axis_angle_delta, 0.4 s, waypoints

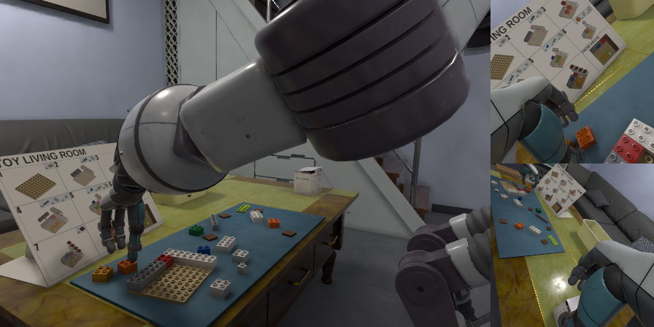R 543 -458 276, 0 0 -100, 70 71 0, 50, tips 22 23 153, 30 93 155, 6 93 154. L 698 460 68, 3 0 -100, -99 11 -3, 47, tips 21 -24 153, 34 -92 155, 9 -92 154. Camera 105 865 369, 55 -82 -16, -83 -56 1

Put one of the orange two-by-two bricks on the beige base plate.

right position: 0.0 0.0 0.0; gripper: 5.0; thumb: 0.0 0.0 0.0; index: 0.0 0.0 0.0; middle: 0.0 0.0 0.0
left position: 0.2 -0.3 -0.7; rotation: -0.26 -0.85 -0.46 0.3; gripper: 4.8; thumb: 0.0 0.0 0.0; index: 0.0 0.0 0.0; middle: 0.0 0.1 0.0
